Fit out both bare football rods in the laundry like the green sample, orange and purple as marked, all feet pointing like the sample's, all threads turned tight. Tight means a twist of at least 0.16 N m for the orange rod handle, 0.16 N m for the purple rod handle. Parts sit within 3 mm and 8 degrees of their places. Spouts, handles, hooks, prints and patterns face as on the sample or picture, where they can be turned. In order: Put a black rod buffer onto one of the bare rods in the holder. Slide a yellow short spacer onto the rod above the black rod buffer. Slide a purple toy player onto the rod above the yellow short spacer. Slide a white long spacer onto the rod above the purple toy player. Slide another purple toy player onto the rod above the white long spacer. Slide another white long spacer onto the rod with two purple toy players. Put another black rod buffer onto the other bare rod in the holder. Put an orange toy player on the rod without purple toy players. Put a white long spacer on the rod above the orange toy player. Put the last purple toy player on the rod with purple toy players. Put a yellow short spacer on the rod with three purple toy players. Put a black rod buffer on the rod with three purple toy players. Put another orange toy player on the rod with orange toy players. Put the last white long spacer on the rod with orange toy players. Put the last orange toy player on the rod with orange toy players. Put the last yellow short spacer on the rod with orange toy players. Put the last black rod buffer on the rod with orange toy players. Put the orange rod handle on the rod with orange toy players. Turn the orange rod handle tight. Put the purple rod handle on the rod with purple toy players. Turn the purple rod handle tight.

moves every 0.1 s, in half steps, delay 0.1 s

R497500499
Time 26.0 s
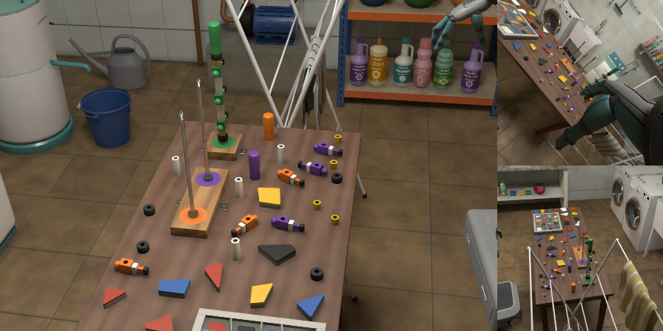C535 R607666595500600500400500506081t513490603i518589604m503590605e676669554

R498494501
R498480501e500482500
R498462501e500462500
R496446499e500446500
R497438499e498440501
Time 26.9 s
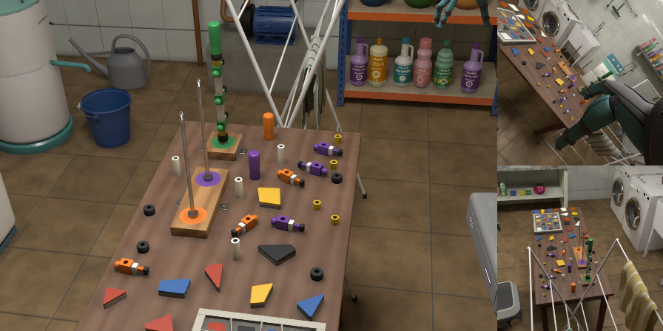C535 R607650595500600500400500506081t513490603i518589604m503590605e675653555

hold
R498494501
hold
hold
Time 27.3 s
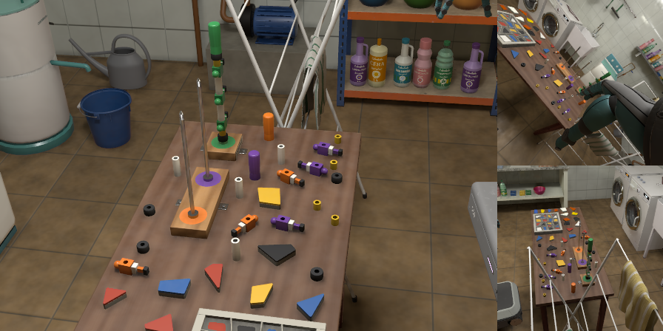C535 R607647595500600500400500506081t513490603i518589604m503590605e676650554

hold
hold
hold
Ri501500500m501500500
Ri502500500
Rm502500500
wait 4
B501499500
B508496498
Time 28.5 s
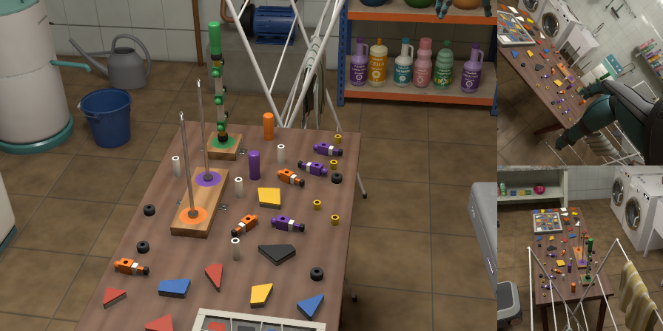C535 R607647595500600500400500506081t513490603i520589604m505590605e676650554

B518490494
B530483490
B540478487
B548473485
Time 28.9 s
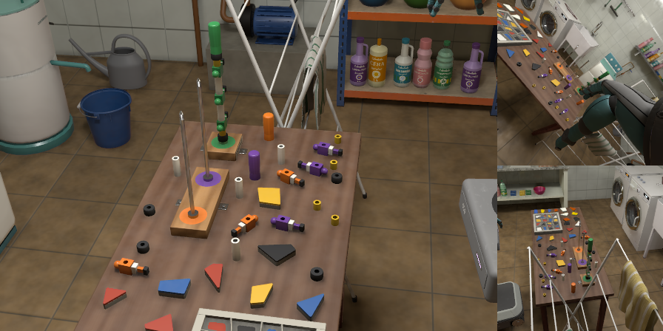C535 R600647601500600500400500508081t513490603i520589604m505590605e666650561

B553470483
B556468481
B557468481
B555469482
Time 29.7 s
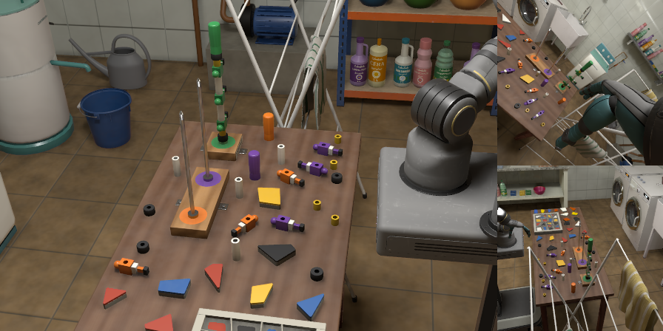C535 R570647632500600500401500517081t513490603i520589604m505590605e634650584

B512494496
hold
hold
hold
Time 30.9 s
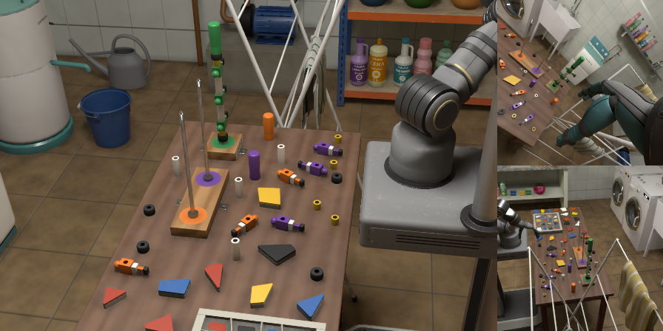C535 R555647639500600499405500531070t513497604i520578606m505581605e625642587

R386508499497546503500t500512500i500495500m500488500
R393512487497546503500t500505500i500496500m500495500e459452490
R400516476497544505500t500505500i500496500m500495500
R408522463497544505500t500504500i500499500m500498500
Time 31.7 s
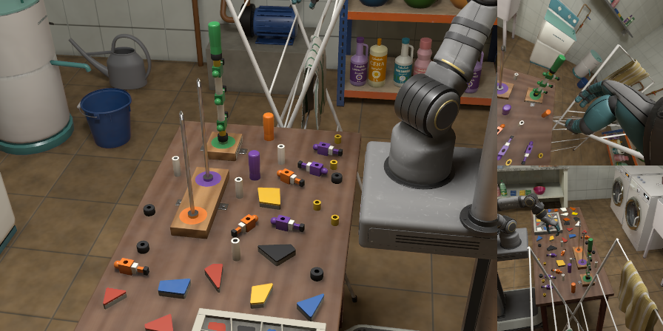C535 R522654629495600496435500576035t513518604i520566606m505565605e610624578

R455550445497546505500
R462554449497544505500m500501500
R470558453497544505500
R476560457497544505500
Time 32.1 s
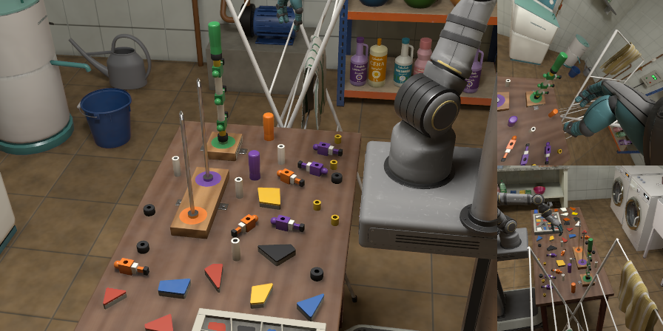C535 R514662620491600496459500591042t513512604i520567606m505567605e604617570

R481562462497544505500
R486564469499544504500
R489566474499546503500
R491570480499546503500
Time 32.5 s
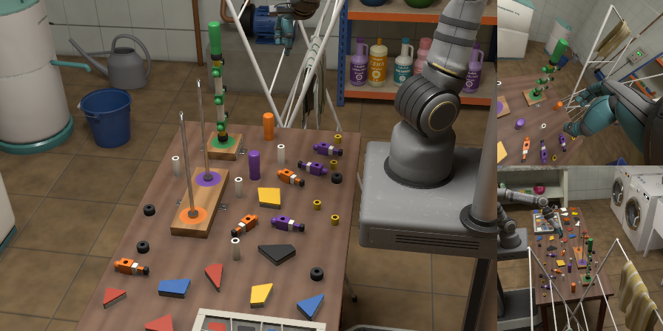C535 R511674613487599498485500599043t513512604i520567606m505567605e595613563

R494572483499546503500
R499572485501544502500
R503572489501544502500
R507574489501544502500
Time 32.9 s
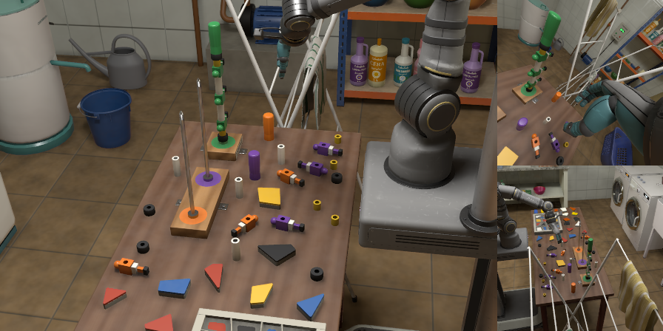C535 R510686610486599502513500599043t513512604i520567606m505567605e583611558

R510576491500546500500
R514576491500546500500
R516578493500546500500
R521578493500544500500
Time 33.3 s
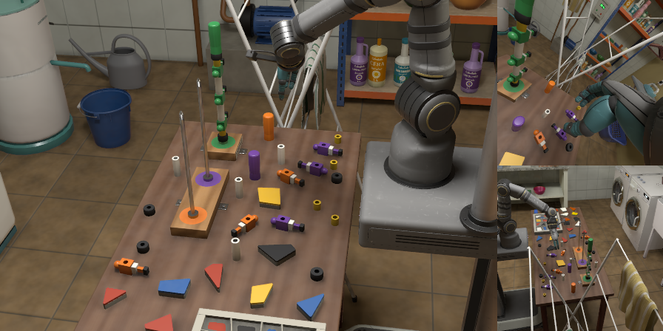C535 R512700608487599506540500592043t513512604i520567606m505567605e568611552

R525580494499544498500e414526469
R532580494497544499500e414532467
R534580493497544499500
R538580494497544499500
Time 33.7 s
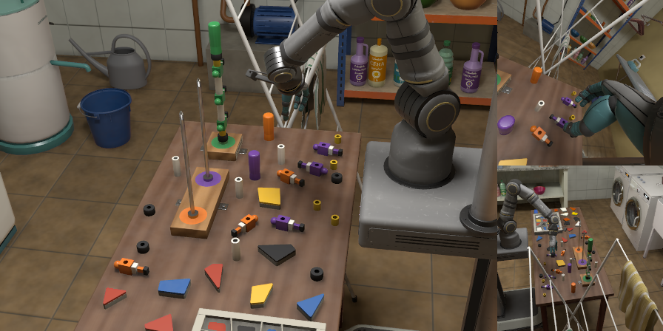C535 R517715607490599509563500577043t513512604i520567606m505567605e553616547

R544584494497544497500
R550586492497544497500
R554586491495544497500
R560586489495544497500
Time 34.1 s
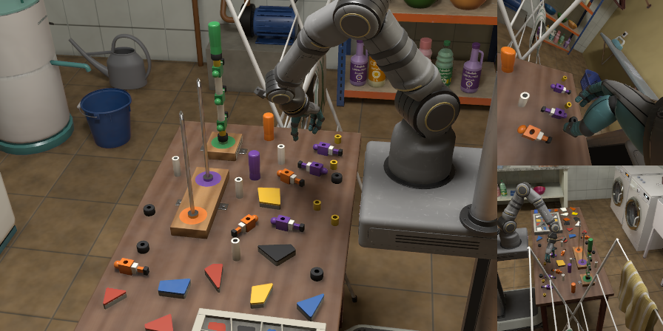C535 R526730606494599510582500557043t513512604i520567606m505567605e540625546

R563586488495544497500
R567584487493542498500
R567578487493540498500
R558564490493532498500
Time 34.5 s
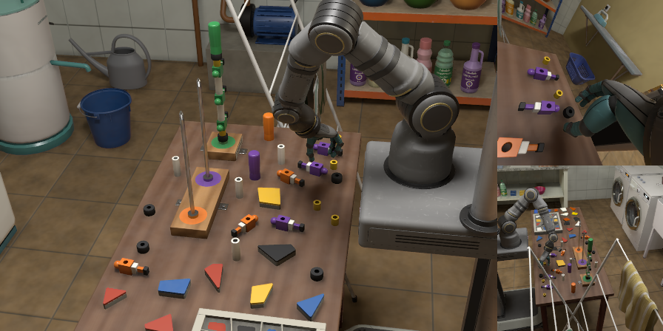C535 R537745603497600508594500533043t513512604i520567606m505567605e531634551

R544546492496522499500
R523526494497512499500
R510510497
hold
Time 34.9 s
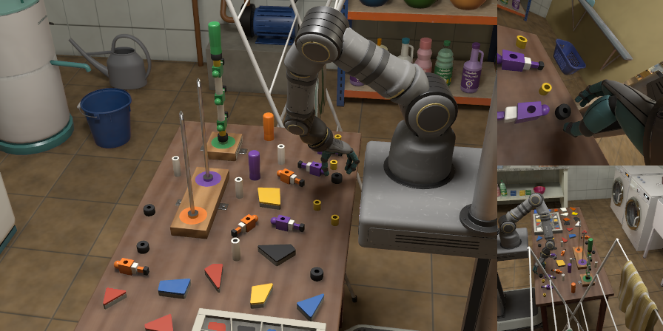C535 R544753602499600505598500521043t513512604i520567606m505567605e527638555

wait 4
R499498503
hold
hold
hold
R497516511
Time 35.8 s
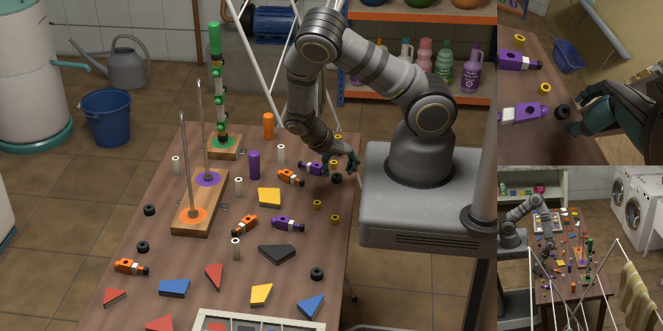C535 R544753602499600505598500520043t513512604i520567606m505567605e528638555

R498530520
R498534520
R498528513499498503500
R499516504
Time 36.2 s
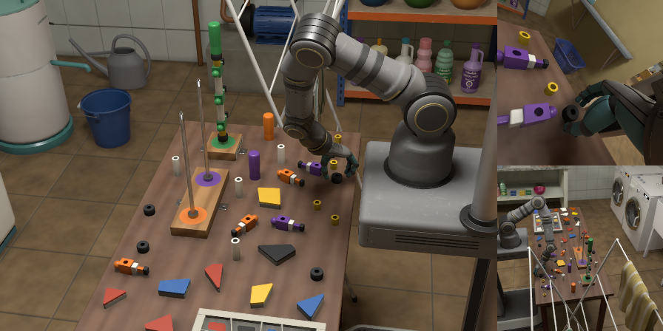C535 R544758605500600505598499520043t513512604i520567606m505567605e525642557

R501508502
hold
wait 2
Rt500506500i500494500m500494500
R498500501502502499500t500511500i500489500m500489500
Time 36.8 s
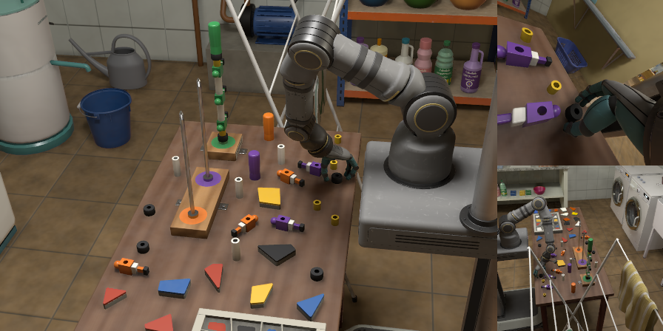C535 R544759605498600505598501521043t513512604i520567606m505567605e524643558

Rt500512500i500488500m500488500
Rt500511500i500494500
R501498502t500503500i500494500m500494500
Rt500501499i500497499m500499499
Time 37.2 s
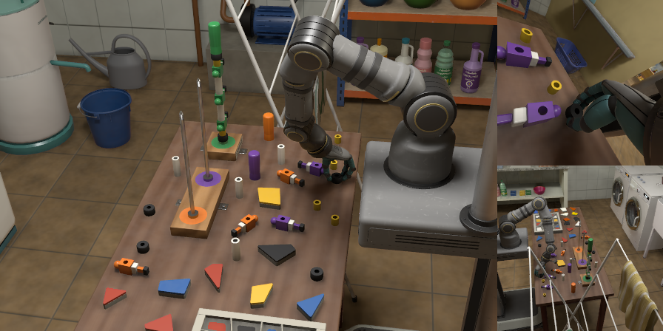C535 R544759605499600506598500520022t513522605i520557606m505556606e524643558

Rt500505498i500495498m500497498
R500496500t501511497i499495498m500496498
R497476499m500497499
R494448496500496500500t501512497i499494499m500496499
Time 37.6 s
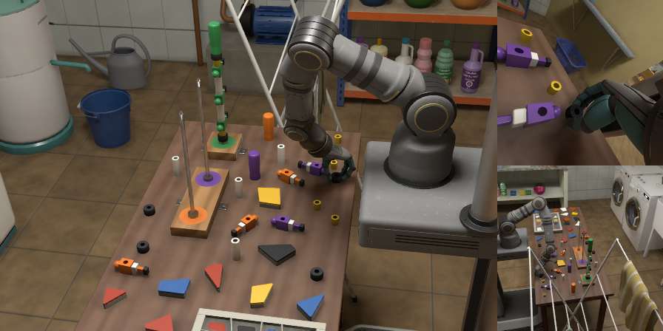C535 R544759605499600506598500520021t513521604i520555605m506555605e524643558

R484416484502488499500
R474392473504478501500e570412444
R460384460507468502500m499495498
R448384456507460502500
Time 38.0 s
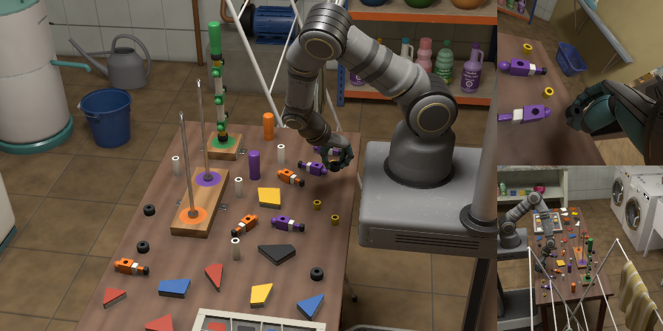C535 R541744602497600507596500529020t513522604i520555606m506555605e536628549

R435390456509456503500
R425394457509456503500
R420396461508456504500
R415398465508456504500
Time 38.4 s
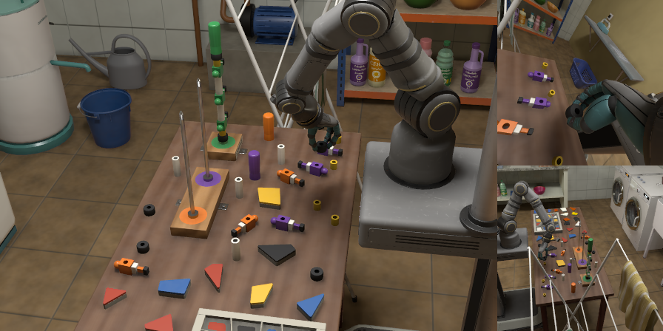C535 R529724594493599511585500552020t513522604i520555606m505555605e554617543

R417396466508456506500
R419394463506456506500
R426390461506456504500
R434386458506456504500
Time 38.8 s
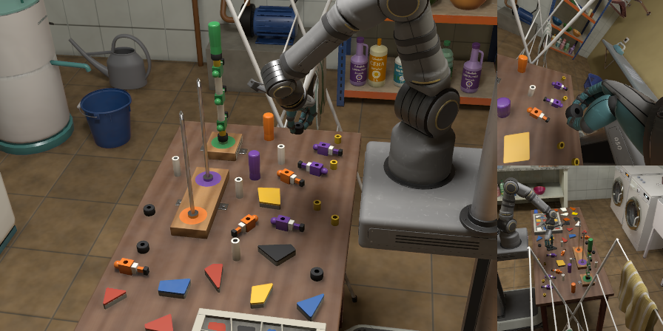C535 R517708588487598512571500571020t513522604i520555606m505555605e564613546

R438382457504458505500
R439382461501458504500
R428388479500458500500
R413400499498456494500
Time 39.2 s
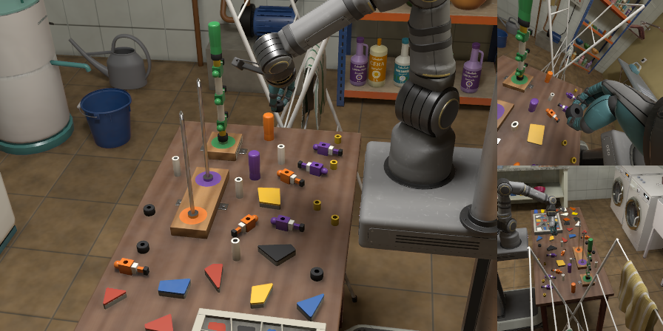C535 R505688581481598510550501587020t513522604i520555606m505555605e575611553

R397424525497458490500
R388448549496462489500
R383470567498468486500
R382484578498472486500t502510498i499493498
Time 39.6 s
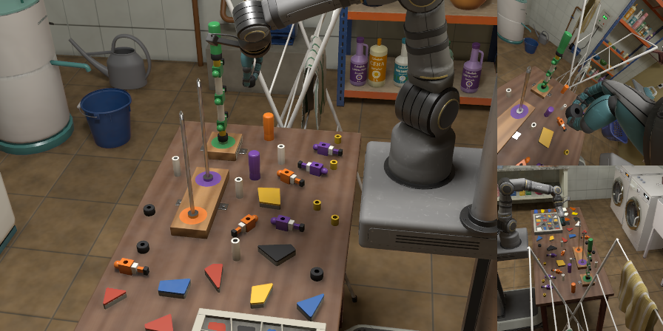C535 R489673583485599504527501596020t513522604i520555606m505555605e568612548

R387496581498476486500
R398506580498478488500
R419510566499484490500
R441510551500488494500m501497499
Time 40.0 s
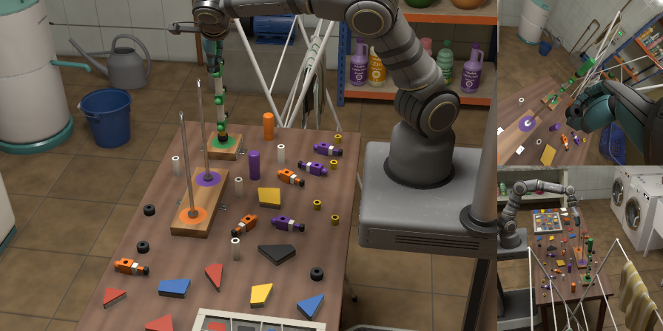C535 R467671597495600500510500599020t513522604i520555606m505554605e542623545

R468506529
R485504513
hold
hold
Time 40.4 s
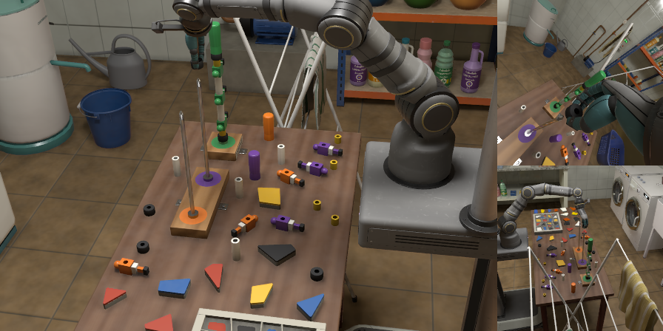C535 R462672602497600500506500600020t513522604i520555606m506554605e537627547

hold
R501518502501500504500
R503536503501500508500
R503544503
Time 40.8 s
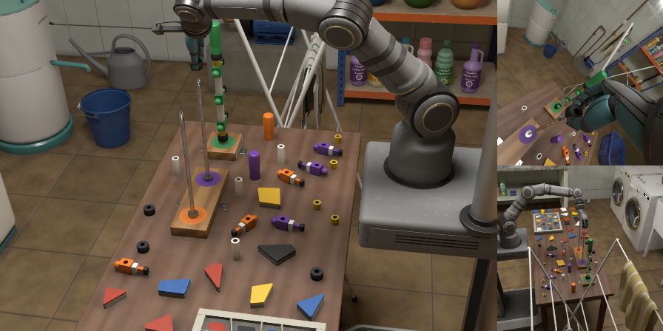C535 R462675602495600501506500600020t513522604i520555606m506554605e538626546

R503538503
R501532502501500502500
R501532502501500502500
R501534502501500508500
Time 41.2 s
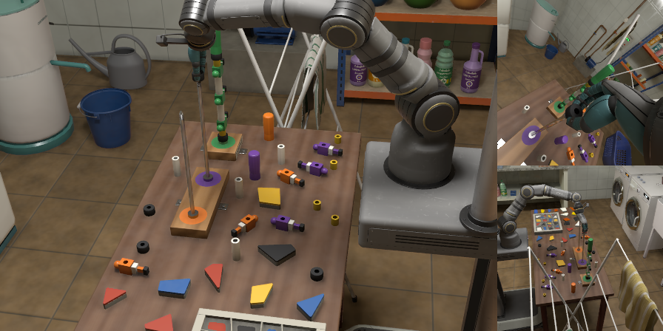C535 R462682603492600501506500600020t513522604i520555606m506554605e538626546

R503538501501500516500
R504540501501500529500
R506542500502500539500
R509542501503500543500
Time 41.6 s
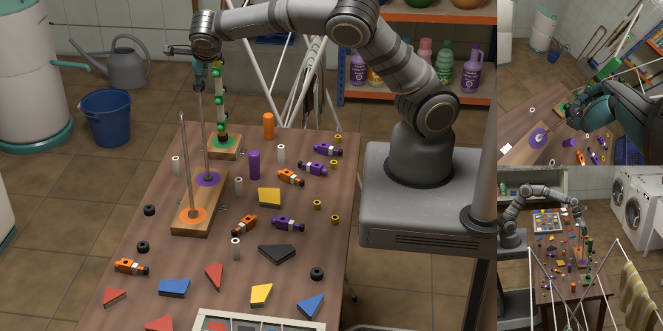C535 R462688603481598502506500600020t513522604i520555606m506554605e540625544

R506544500502500539500
R504556499
R502572499500500506500
R500598500499500496500
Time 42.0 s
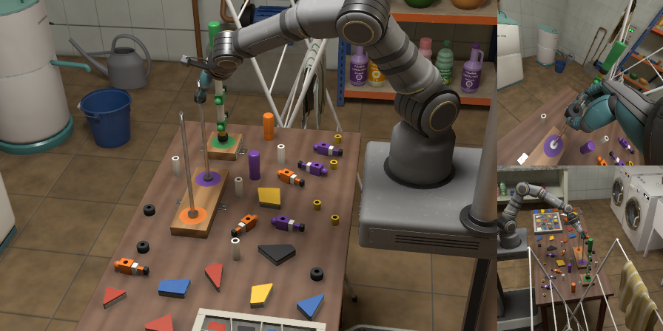C535 R462698603461592503506500600020t514522604i520555606m506554605e543623540

R498618501500500494500
R498632501
R500636500
R501638502
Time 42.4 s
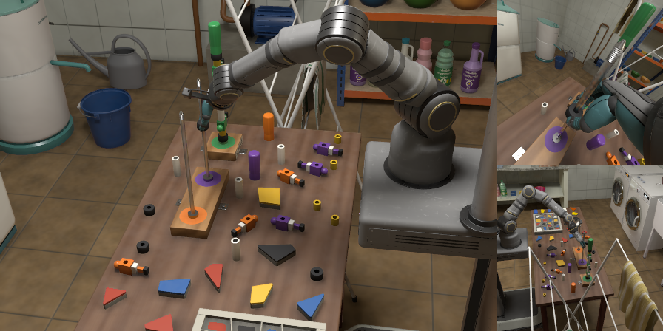C535 R462720603464593503506499600020t514522604i520555606m506555605e532634537

R501636502
R501626502
R501610502t500510497i499492498m499497500
R500582500
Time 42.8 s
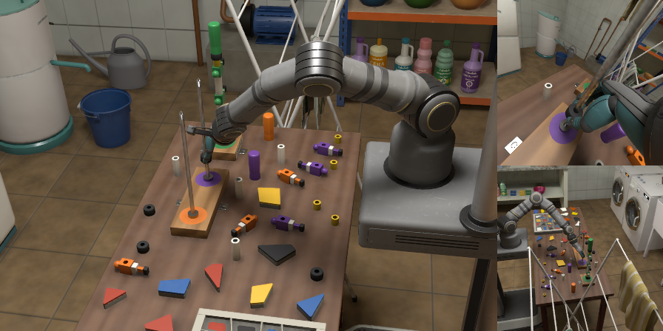C535 R462743603464593503506499600020t513522604i520555606m506555605e523649535

R500556500
R501528502
hold
R501502502
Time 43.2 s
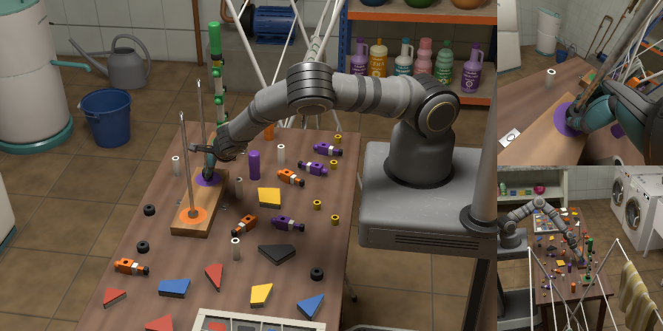C535 R462750603464593503506499600020t513522604i520555606m505555605e521655534

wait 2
Rt500505499i499496499m500498499
Rt501500500i500500501m500499500
R503500501t500499500i500501500m500501500
R508498499t500499500i500502500m500502500
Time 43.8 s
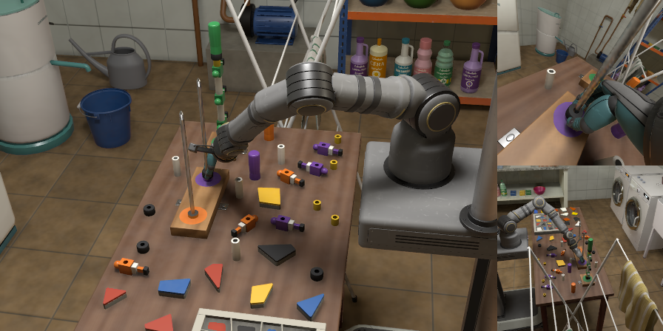C535 R462751603464593503506499600022t513521604i520556606m505555605e521655534

R518492498t500498500i500502499m500503500
R531482498t500497500i500503500m500503500
R552472492499504496500t500494500i500507499m500507500
R570464482498512492500t500496500i500506500
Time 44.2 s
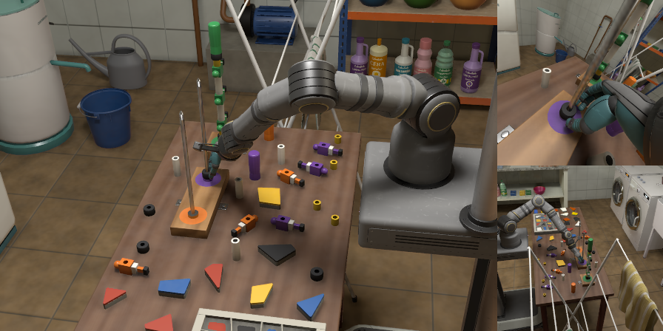C535 R467748602464593503507500600029t513518604i520560606m505559605e523652532

R582464469498522486500t500498500i500504500m500504500
R586470460496530482500e539450471
R590482454496534480500e536458474
R593496451496538482500e532468475
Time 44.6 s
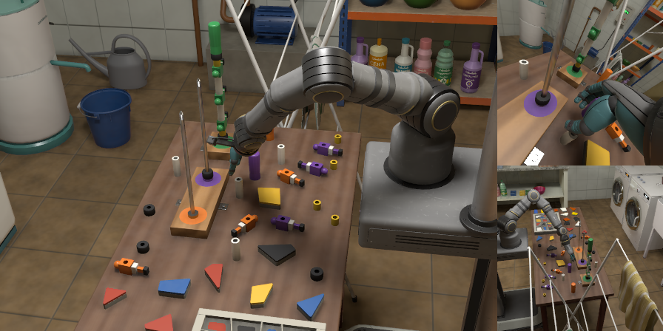C535 R482743596473596506522500597035t513516604i520564606m505563605e529643527

R599508449495538485500e527478474
R603518450495538485500i500499500
R605522453493540485500
R606526457493540485500
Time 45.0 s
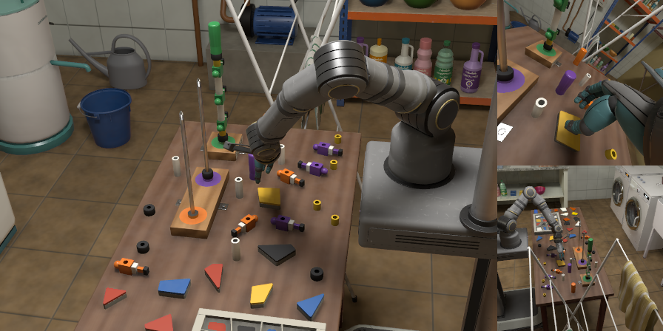C535 R501745587484598508544500590035t513516604i520563606m505563605e534639522

R607526459492540488500
R607524459492540488500
R601522461492538490500
R594520465492534490500
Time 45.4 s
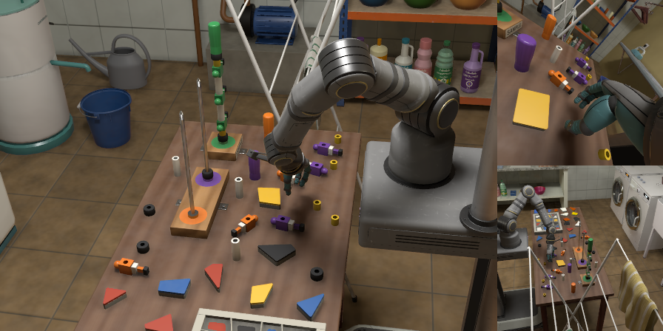C535 R520750580492599507565500576035t513516604i520563606m505563605e536638521

R573516472494526494500
R553510481494520496500
R529506491
hold
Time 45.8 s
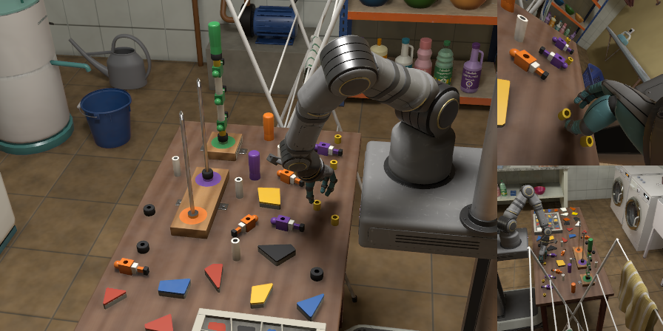C535 R531752576496600504574500567035t513516604i520563606m505563605e536637522

R503500501
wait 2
R492516507499500498500
R485532513
R485540513
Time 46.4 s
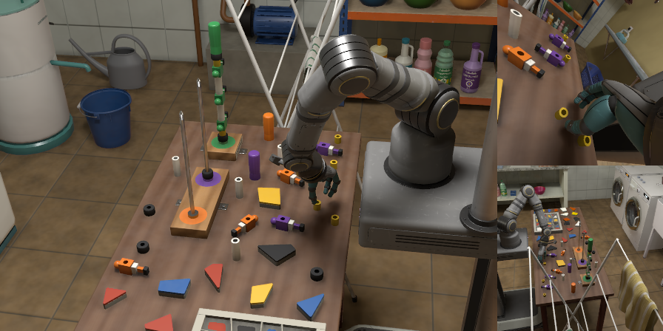C535 R531753576496600504575500567035t513516604i520563606m505563605e534639522

R490534508500498500500
R497520503
hold
R501502502
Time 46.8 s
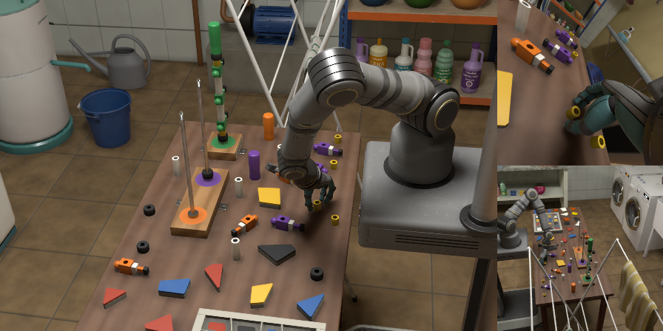C535 R529759577497600504574500567035t513516604i520563606m505563605e531644523

hold
hold
Rt500505501i500493500m500494500
R499498503500502500500t500511501i500487500m500489500
Rt500512500i500486500m500488500
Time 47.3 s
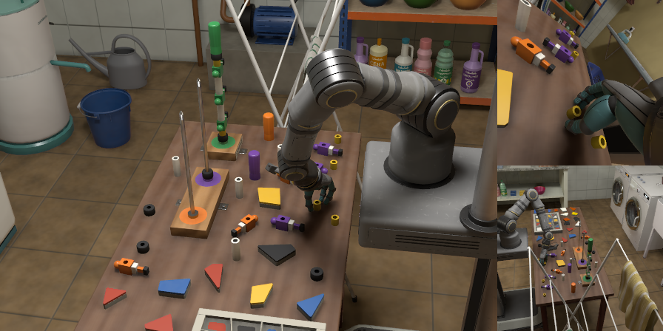C535 R529759577497600504574500567026t513519605i521557606m505558606e531644523

Rt500511499i499492499m500494499
Rt500506499i499496499m500494499
Rt500503499i499496499m500499499
Rt501507498i499494498m500497499
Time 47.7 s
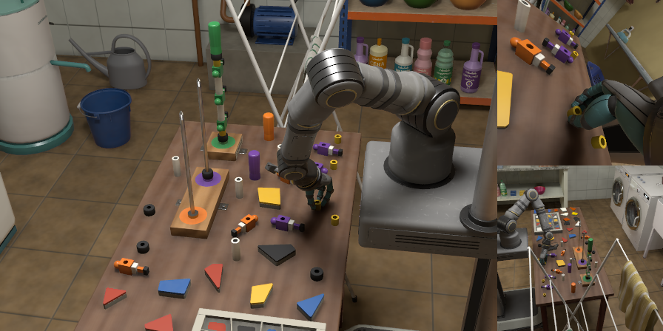C535 R529759578497600504575500567013t512526605i520551606m505551605e531644523

R498496501t501510497i499493498
R497476505499496498500t501508497i499495498
R494452513499492498500
R483430533497480499500
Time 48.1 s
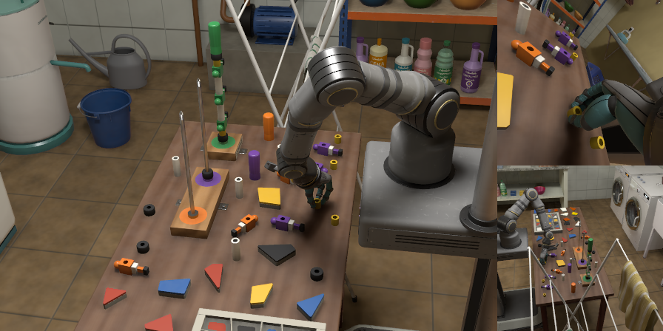C535 R529755578497600504573499568012t512526604i520550606m505551605e533641523

R472420551498466501500e540440521
R466424564499458498500e536448526
R461434567499454498500t502509498i499494498m500497498e528458527
R458444571499454498500t502510497i499493498m500496498
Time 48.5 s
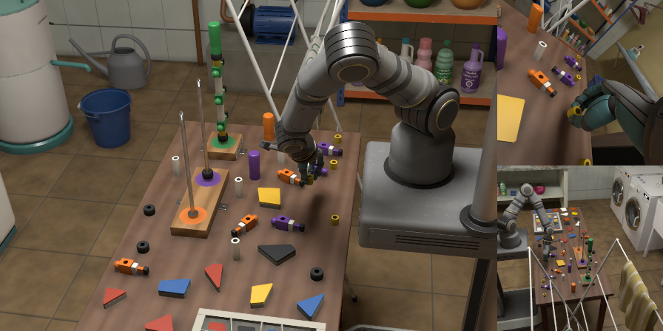C535 R523742588497600502556500583012t512526604i520550605m505551605e539631527

R456450571500454500500t502511497
R455452574500454500500
R451454575500454500500
R447454576500454500500i498493498
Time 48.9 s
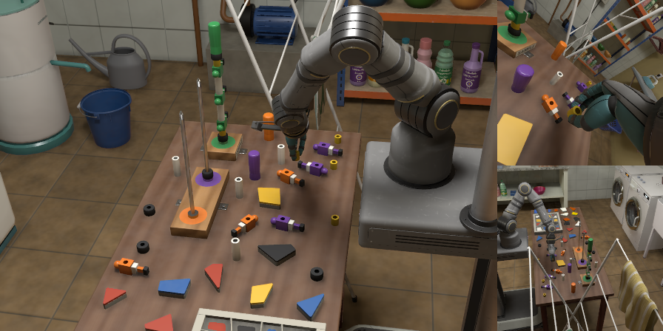C535 R515733600497600500530500595011t513527604i521550606m505551604e541627533

R445452577500454500500t501507498i498495498m500498499
R444452575501454502500t502508498i498494498m500497499
R446452572501456502500m500498499
R446452566501456502500t501507498i499495498
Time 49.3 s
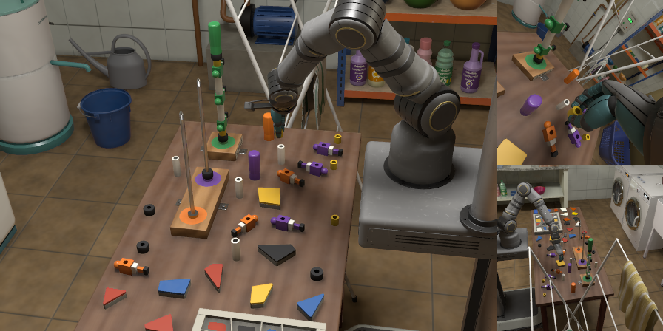C535 R505725614497600499502501600012t513526604i520550606m505551604e543623543

R446452562500454500500t501508498i499494498
R450452554500454500500
R454454546500454500500
R459456536502454499500
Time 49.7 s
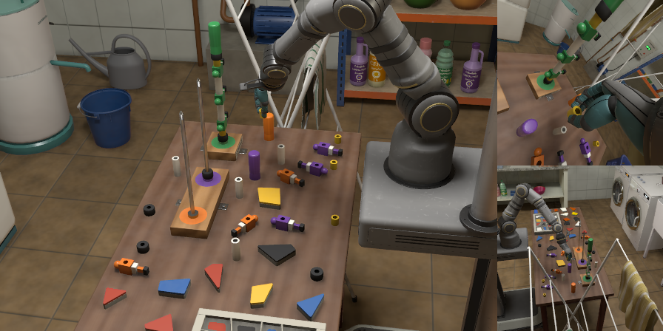C535 R496716623498600499475501597012t513526604i520550605m505551604e547620554

R462460527502454499500
R468462517502454499500
R471464509501454497500
R475462502501454497500
